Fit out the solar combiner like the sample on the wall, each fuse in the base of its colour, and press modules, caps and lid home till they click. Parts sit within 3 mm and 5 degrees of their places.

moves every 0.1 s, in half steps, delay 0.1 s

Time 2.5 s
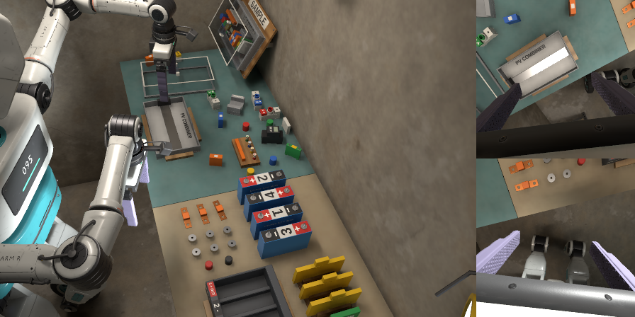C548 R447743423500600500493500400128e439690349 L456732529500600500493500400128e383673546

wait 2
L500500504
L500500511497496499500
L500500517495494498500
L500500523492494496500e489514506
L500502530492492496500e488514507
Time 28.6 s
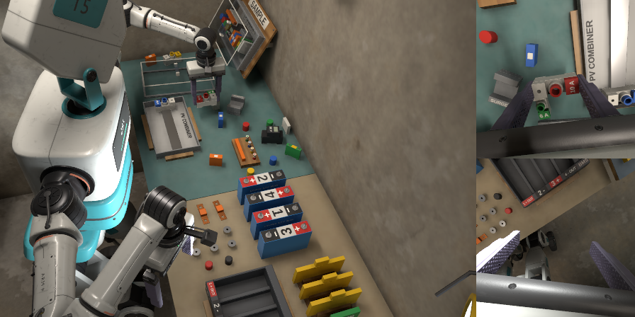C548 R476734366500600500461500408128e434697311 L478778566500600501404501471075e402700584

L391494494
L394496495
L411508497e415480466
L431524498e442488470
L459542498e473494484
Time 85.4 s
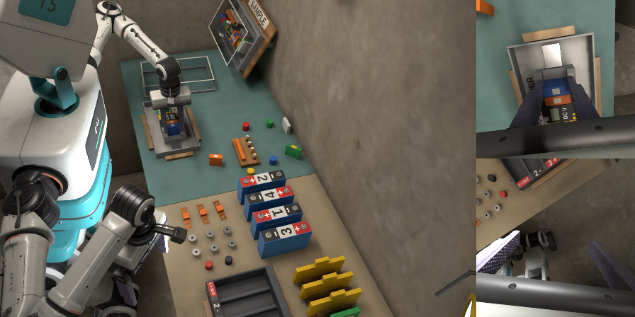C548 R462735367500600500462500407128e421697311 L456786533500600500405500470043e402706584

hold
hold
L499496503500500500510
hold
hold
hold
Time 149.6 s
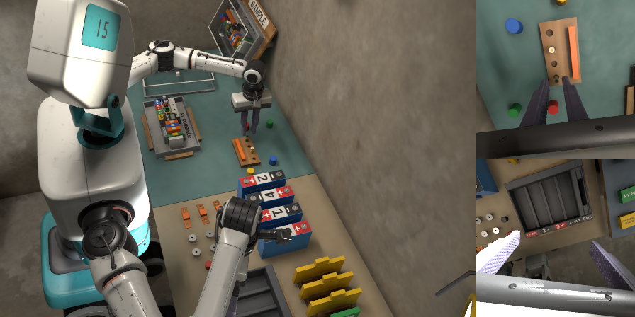C548 R510734362500600500487500401128e486698298 L523784532500600500404500472024e450716546

L499514503500502500500
L497528503
L498532501
L500526500
L500518500
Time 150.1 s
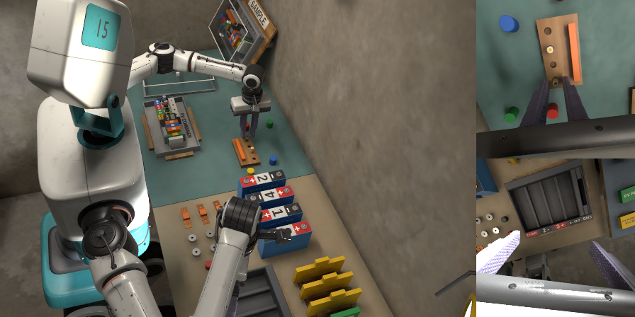C548 R510735362500600500487500401128e486698298 L523790533500600500404500473024e449718545

L500510500
L500504500
hold
L500500500499500498476
hold
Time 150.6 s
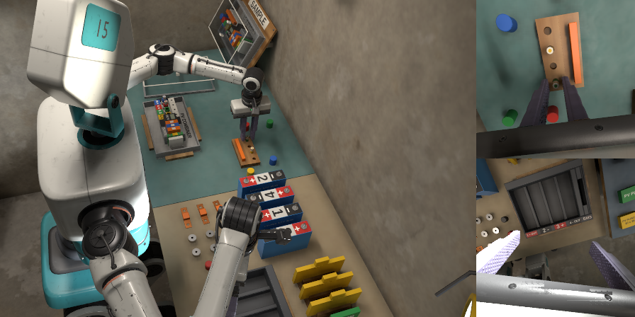C548 R510735362500600500487500401128e486698298 L523791532500600500404500473024e449719545

L500500500500500500500
hold
hold
hold
L500496500
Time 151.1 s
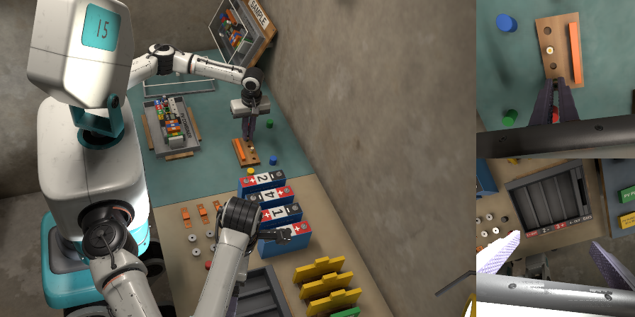C548 R510735362500600500487500401128e486698298 L523791533500600500404500473009e449719545

L500486500
L496474501
L483462506
L466456513e470472522
L439462520e444476532
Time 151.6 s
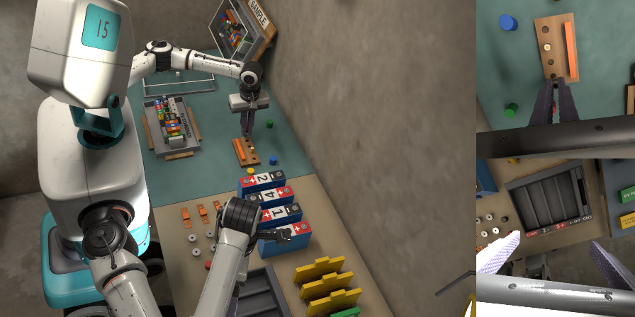C548 R510734362500600500487500401128e486698298 L518782535501600500404501473009e445715548

L419474528e422484536
L407484532498498501500
L404486534
L402488534499498503500
L404488534
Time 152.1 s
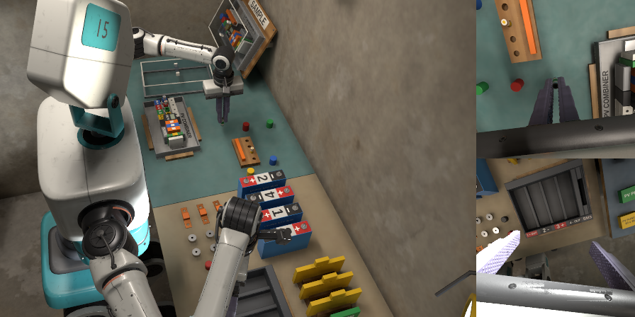C548 R510735362500600500487500401128e486698298 L494778543501600500404501472009e420710557

L404488534
L402488534
L402488534501498502500
L404488534
L406488533
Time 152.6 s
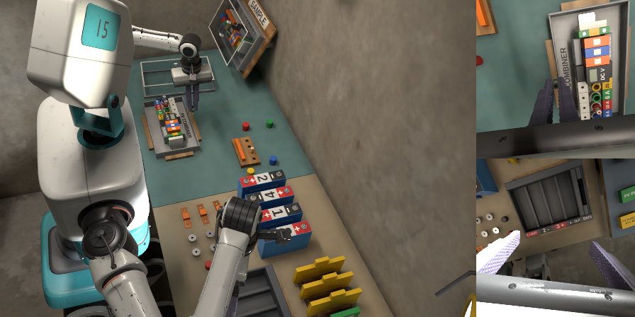C548 R510735362500600500487500401128e486698298 L467775552500600500404501471009e392703556

L407488532498498501500
L421498529
L441508520
L466512513
L487512505
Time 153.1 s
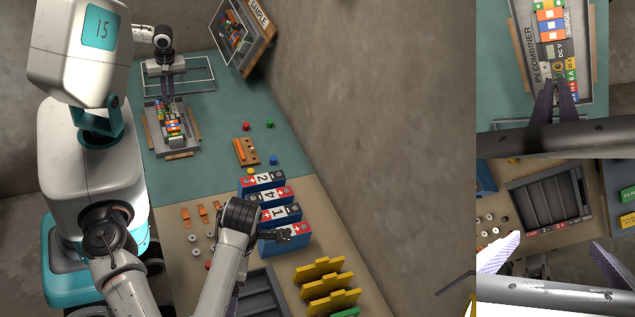C548 R510734362500600500487500401128e486698298 L449775559500600499405500470009e375697549

L496508501
hold
hold
L499504503
L499506503
L498512501
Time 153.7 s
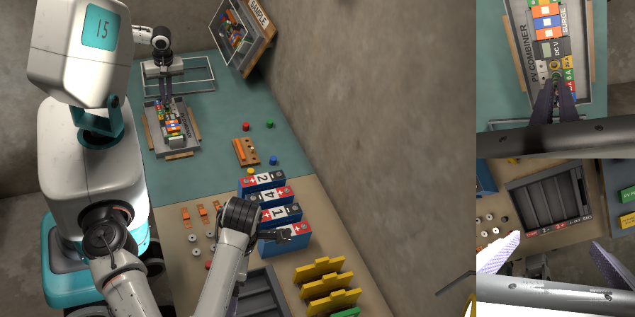C548 R510735362500600500487500401128e486698298 L448776559500600500405500470009e375697549

L498518501
L500524500
L500524500
L500522500
L500518500
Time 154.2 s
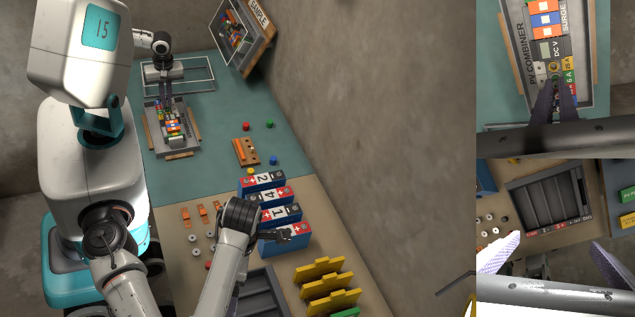C548 R510735362500600500487500401128e486698298 L448782559500600499405500470009e376697550

L500510500
hold
hold
L500502500500500500510
hold
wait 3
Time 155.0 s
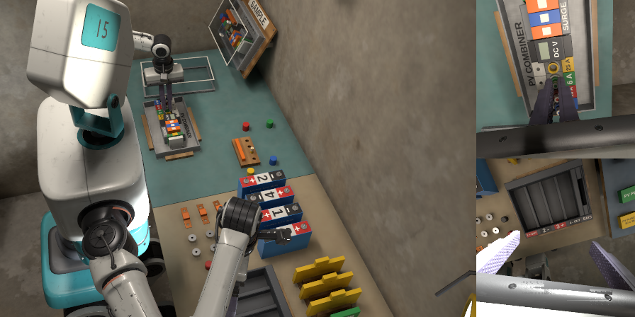C548 R510735362500600500487500401128e486698298 L448783559500600500405500470019e376697550

hold
L502492499e496508500
L504480499
L514472493500500500505
L533468479
